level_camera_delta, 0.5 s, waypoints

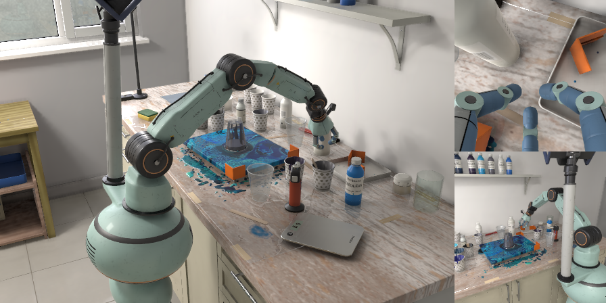R 360 790 1828, 26 86 43, 33 34 -88, 25, tips 0 -20 147, 18 10 146, -18 10 147. Base. Camera 1800, -1 41 91, 100 2 0

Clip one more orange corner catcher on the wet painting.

R595512500526514508501t500499500i499500500m499501500 B500500500
